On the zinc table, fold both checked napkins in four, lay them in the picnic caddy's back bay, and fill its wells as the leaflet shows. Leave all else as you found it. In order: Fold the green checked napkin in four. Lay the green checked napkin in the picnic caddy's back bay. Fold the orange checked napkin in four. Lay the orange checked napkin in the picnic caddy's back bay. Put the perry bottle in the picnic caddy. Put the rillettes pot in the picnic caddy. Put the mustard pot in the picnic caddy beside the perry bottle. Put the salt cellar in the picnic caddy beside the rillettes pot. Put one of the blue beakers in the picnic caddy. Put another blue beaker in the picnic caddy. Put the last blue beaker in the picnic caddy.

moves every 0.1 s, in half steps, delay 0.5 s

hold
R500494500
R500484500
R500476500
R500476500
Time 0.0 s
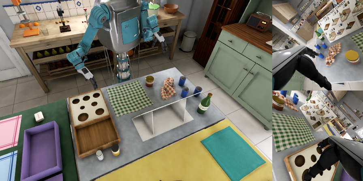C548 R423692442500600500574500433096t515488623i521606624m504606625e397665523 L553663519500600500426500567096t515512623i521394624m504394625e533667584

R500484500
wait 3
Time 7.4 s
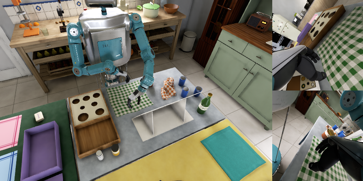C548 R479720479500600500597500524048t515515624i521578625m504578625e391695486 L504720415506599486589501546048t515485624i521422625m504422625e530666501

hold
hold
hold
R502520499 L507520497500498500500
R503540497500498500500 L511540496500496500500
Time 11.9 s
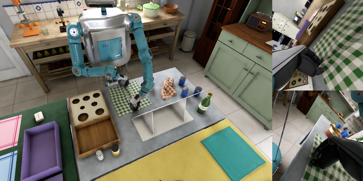C548 R480731478500600500597500526016t515528624i521559625m504558625e390695487 L506730414506599485588502548009t515468625i521441625m504446625e525666498

R498506500t500505500i500495499m500495500 Lt501491497m500504498
Rt500502500i500497499m500499500 Lt501486495i499509497m500506497
R498508500t501506498i500495498m500498498 Lt502482494i498511496m501507496
Rt501512497i499491497m500496498 Lt502482494
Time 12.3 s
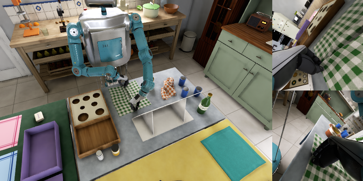C548 R480731478501600500597499526004t515533624i521552626m504552625e389695487 L506730414506599485588502548000t515463626i521448626m504451627e525666499

Rt502516495i499490496m500494497
hold
Rt502516495
hold
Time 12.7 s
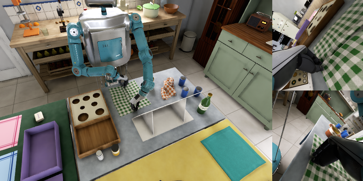C548 R480731478501600500597500526000t515534625i521549625m504549626e389695487 L506730414506599486588502548000t515462625i522450626m503452626e525666499

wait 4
R502492499504500501500 L503494505495500497500
R504474499505500503500 L504478507487500495500
R509452498505502503500e514488466 L506456510481500493500
R508442500507500504500e514484456 L503446513479500491500
R507450497507500504500e516486465 L502452511481500493500t501486495i500508497m500505497
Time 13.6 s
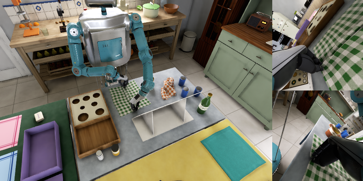C548 R480731478501600500597500526000t514535624i522548625m503548625e389695487 L506730414506599486588501548000t515462626i521450625m505452626e525666499

R506462499506500501500e513488472 L501466506485500494500t502485495
R502480499504500501500e505492481 L501482504t501486495
R500494500 L500494502t501489497i499505498m500504498
R500500500
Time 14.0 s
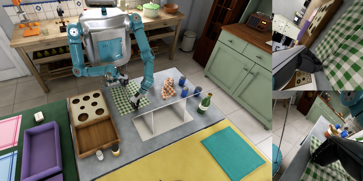C548 R481724478499600503597501525000t513536624i522548625m503548625e392693481 L507724416511596476588502548000t515462626i521450625m505452626e533671507

hold
hold
hold
R514482503502500500500e515490481 L514480503498500500500
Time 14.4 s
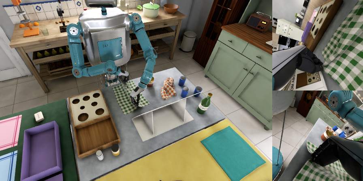C548 R482717478497600507597501525000t513536624i522548625m503548625e394691477 L507717417514594468588503548000t515462625i522451625m504452626e536673511

R527460506505500503500e533480463 L527458506496500499500
R543438510509500504500e560474463 L545436510494500499500
R555424511513500505500e577470469 L554422515494500499500
R560414514515500506500e583456460 L558412516494502499500t501488496
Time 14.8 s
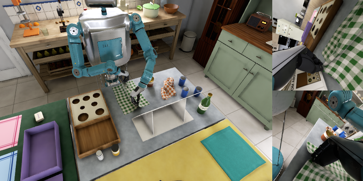C548 R482717478497600507597501525000t513536624i522548625m503548625e394691477 L508717417514594468588503548000t515463626i522451625m504452626e536673511

R553420512513500505500e571446451 L550418514494502499500t501487496i499506498
R515454499511500505500e523460456 L514452501496500499500t501485495i499507497
R474494488511500505500e475488474 L474490490497500497500t501484495i499508497m501505498
R441530480 L441528480t501486496i499508497
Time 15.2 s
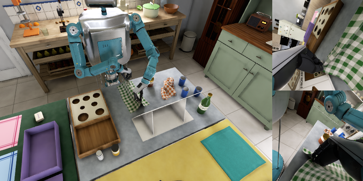C548 R490705480495599513597502525000t513536624i522548625m503548625e405686470 L516705419515592464588504548000t515463626i522451625m504452626e544670514

R429552477 L427552477t501490497i499506498m500504498
R425562476 L425562476
R425562476498500500500 L425562476t501489497
R427562477496500499500 L427562477502500500500t501487496i498507497
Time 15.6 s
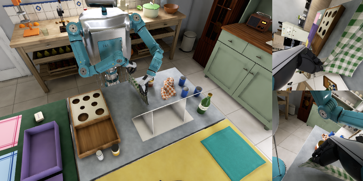C548 R494695480491597522597504525000t513536624i522548625m503548625e411679462 L520694419516591461588505547000t515462625i522450626m504452626e548667515

R433560478493500496500 L431560478t501486496i498508497m501505498
R438558477489500495500 L438558477503500503500t501485495i498509496m501505497
R441558480485500494500 L444558477505500503500t502484494i499511496m501506497
R445558481483500494500 L448554478505500503500t502482494
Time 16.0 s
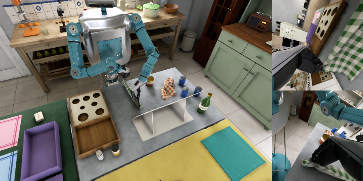C548 R480705476491597522597503525000t513536624i522548625m503548625e398682463 L506704415516591461588504547000t515462626i522450626m504452626e540670511

R449554482485500494500 L448552478505500503500
R457544484491500496500 L455544481e458480470
R466536486496500499500 L466534486e473478475
R481520492 L485520492i498511496
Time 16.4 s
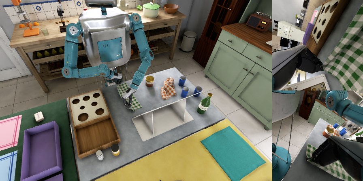C548 R466718471494598516597502525000t513536624i522548625m503548625e380684466 L492717410515592463588504547000t515461625i521449626m504452626e528673506

L494506499500500500500t501484494i498509496
Lt501488496i498507497m500504497
Lt501490497i499506498m500504498
hold
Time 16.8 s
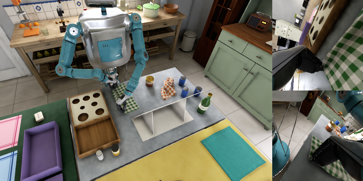C548 R456728467497600507597501525000t514536624i522548625m503548625e367683471 L482727406513593466588504547000t515462626i522450626m504452626e517670499

hold
Lt501489497
R502502500
hold
